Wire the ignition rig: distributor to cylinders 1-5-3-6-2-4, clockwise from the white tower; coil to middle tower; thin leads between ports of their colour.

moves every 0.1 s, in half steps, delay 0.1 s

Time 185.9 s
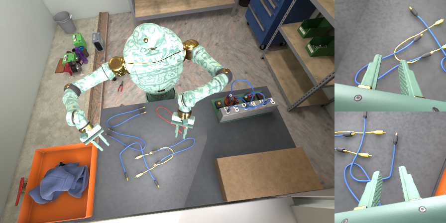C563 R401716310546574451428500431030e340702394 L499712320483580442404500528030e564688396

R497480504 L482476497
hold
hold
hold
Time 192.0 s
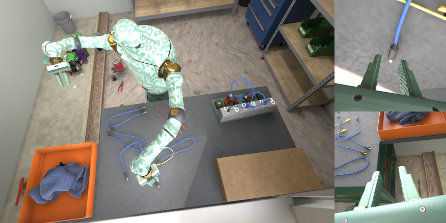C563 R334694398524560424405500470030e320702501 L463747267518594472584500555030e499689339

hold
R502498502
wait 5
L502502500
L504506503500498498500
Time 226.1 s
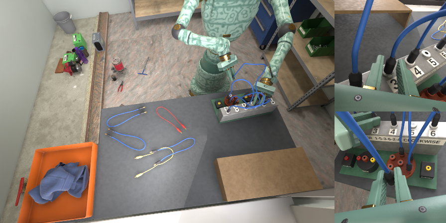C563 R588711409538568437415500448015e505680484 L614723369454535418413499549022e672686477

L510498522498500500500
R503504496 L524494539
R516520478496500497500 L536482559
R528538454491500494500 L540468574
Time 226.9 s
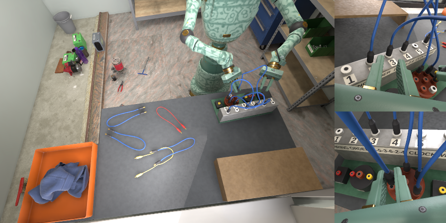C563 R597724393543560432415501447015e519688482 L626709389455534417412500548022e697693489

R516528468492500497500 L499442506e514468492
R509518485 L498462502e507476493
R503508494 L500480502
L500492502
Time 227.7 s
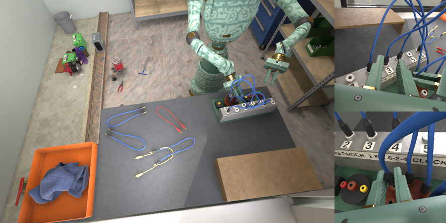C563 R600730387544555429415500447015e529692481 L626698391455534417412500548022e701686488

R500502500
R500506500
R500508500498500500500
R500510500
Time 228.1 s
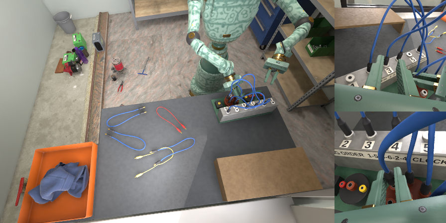C563 R600731387544555429415500447015e529692481 L626698391455534417412500548022e701686488

R500510502
R500508502
R500510502
R500510502
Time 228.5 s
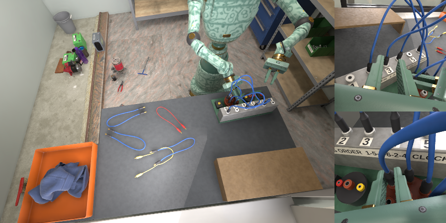C563 R600733387544555429415500447015e530694482 L626698391455534417412500548022e701686488

R500510500
R500512502502500500500
R500516502
R500520502506502503500
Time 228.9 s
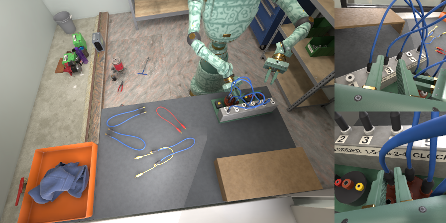C563 R600734387544554428415500447015e530695482 L626698391455534417412500548022e701686488

R497522504
R497518504506500503500
R495522503
R495526505508500503500
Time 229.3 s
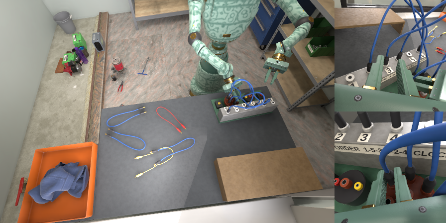C563 R600736386544555429415500447015e532694482 L626698391455534417412500548022e701686488

R495530505
R495534505508502503500
R495538505510502504500
R495542505511502506500
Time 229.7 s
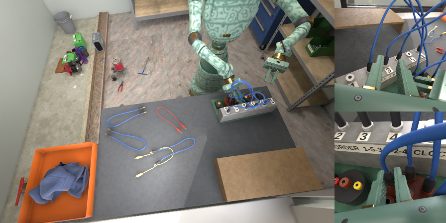C563 R600737386544555429415500447015e532695482 L626698391455534417412500548022e701686488

R495542505
R495544505511500506500
R495550505513500506500
R495554507
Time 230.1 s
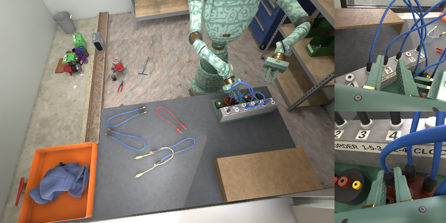C563 R600737386544556430415500447015e533694482 L626697392455534417412500548022e701686488

R501504494500500500500
hold
R501504494
hold
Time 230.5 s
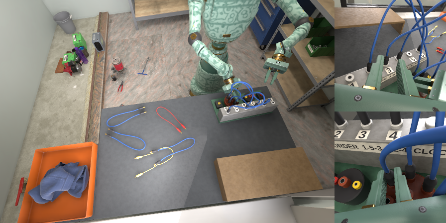C563 R600737386544556430415500447015e532695482 L626698391455534417412500548022e701686488

hold
hold
hold
hold
hold
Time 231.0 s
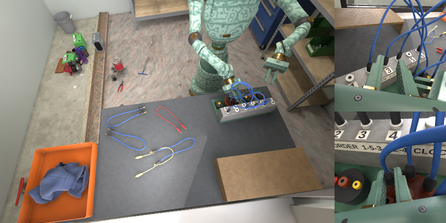C563 R600737386544556430415500447015e533695482 L626698391455534417412500548022e701686488

R500500498500500500500
L500502498
hold
hold
R500500500
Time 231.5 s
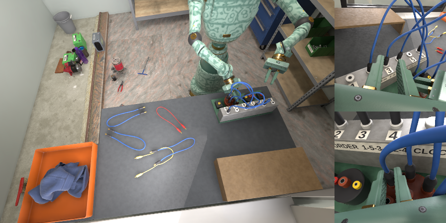C563 R600737386544556430415500447015e532695482 L626698391455534417412500548022e701686488

hold
hold
hold
R500500500500500500510
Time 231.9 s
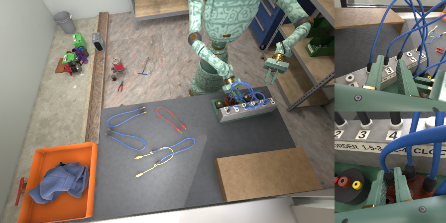C563 R600737386544556430415500447015e532695482 L626698391455534417412500548022e701686488

R500500500500500500508
hold
hold
R499496506 L501500504
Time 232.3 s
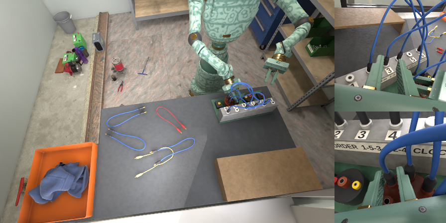C563 R600737386544556430415500447023e532695482 L626698391455534417412500548022e701686488

R495490517 L512498514
R487478528 L522498526
R483454542500496500500 L530494536
R484432548500488500500 L536488541504500499500
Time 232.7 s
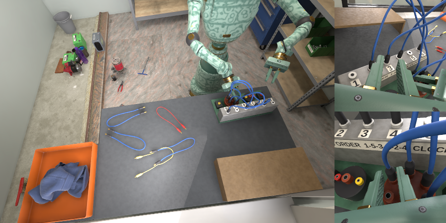C563 R599735389544556430415500447023e527695483 L629698394455534417412500548022e704686491

R484416544500482500500 L538480541509502497500
R487406538500478500500 L536472539511502494500
R491398527500474500500 L531458534512502492500
R495396517502474500500 L524448526513502494500
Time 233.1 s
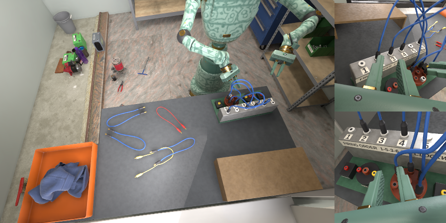C563 R595718399552556435422500438023e512688484 L637694402455539420413500548022e714680497

R498408510502480500500 L515446517513502494500
R499424504500486500500 L508450510509500495500
R500446502 L503458505505500497500
R500464500 L502470500
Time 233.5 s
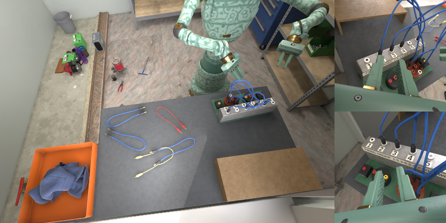C563 R595698402561556444432499426023e508676482 L641683406457548424413500549022e717671497

R500482500 L500484500
hold
R500498500
hold
hold
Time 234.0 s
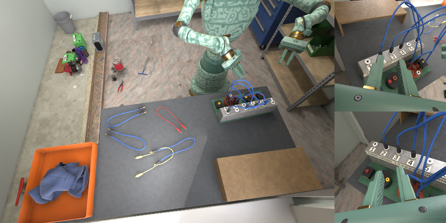C563 R595694402561556444433500426023e507674481 L641679407457549424413500549022e717669496

R502496502 L500496502
R501484504502500500500 L501484504502500500500e504482501
R503468509502500502500 L503468507504500499500e502474498
R504452513503500505500 L506450511507500497500e501468496
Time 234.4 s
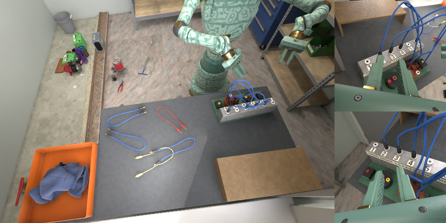C563 R595691402561557445433500426023e508672480 L641677407457550425413500549022e717666496

R505442515507500505500 L505440517509500495500
R507442517507500507500 L507442519509500495500
R507448517507500507500 L507450517507500495500
R505462515505500505500 L506462513507500497500
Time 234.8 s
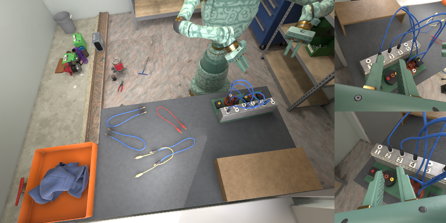C563 R596681405558561447433500426023e508664479 L642666410458555427413499550022e717660495

R503474509504500503500 L503474509504500499500
R501486504 L501486504502500498500
hold
L500498502
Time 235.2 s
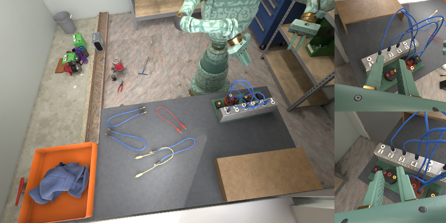C563 R597675407557565449433500426023e510659478 L643660412459558429413500549022e716656495

hold
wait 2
B502498499
B504496498
B505495498
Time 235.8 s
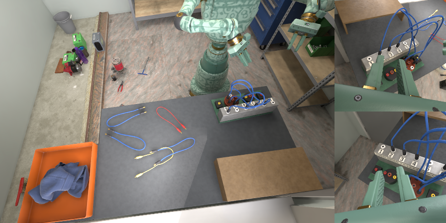C563 R597675407557564449433500426023e509659478 L643660412459558429413500550022e716656495

B506494497
R500498502 B507493496
B508492496
B510491496
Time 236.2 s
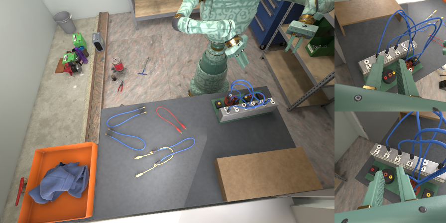C563 R592675405556564448432500427023e506659476 L639660409459558430414500550022e713656491

B512489495
L498500500 B512488494
B513487493
B515486492
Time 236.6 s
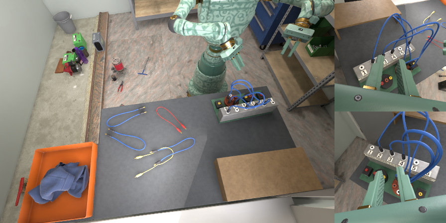C563 R585675400556564447431500428023e500659473 L631660403458558431414499552022e707656484

B516484492
B517483492
B518483492
B518482491
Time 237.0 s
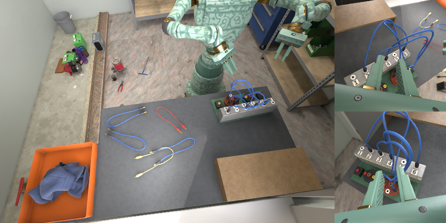C563 R574675393554564446429500429023e491659469 L620660396456558432416500554022e698656475

B519481490
B521480490
B522479490
B522478489
